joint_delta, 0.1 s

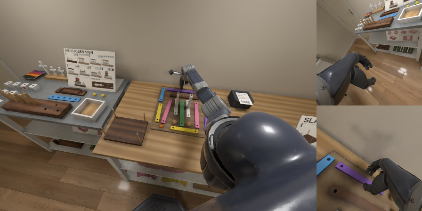R joints 52 67 -53 35 33 -56 25, 608 -614 55, 0 0 -100, 71 -70 0, 32, tips 15 24 124, 24 70 126, 6 70 125, -10 40 66, -21 39 60. L joints 87 57 -49 118 58 -102 13, 385 410 221, 0 0 -100, -99 -17 0, 32, tips 15 -23 124, 23 -70 125, 7 -70 125, -10 -40 66, -22 -39 59. Torso joints 577. Base. Head -34 46. Camera 99 -46 619, 57 -39 -72, -56 -83 0

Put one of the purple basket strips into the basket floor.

R491487501480493527501501t500500500i500500500m500499500r500500500l500500500 L500500500500500500500501t500500500i500500500m500500500r500500500l501500499 B500500500
